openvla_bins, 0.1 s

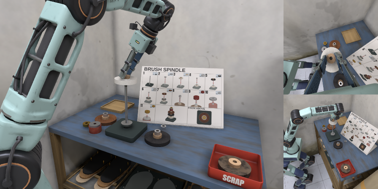R -65 -92 793, -47 71 52, 49 -28 83, 33. Base. Camera 443, 0 -95 -31

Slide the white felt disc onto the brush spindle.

128 130 129 128 128 128 56 128 128 128
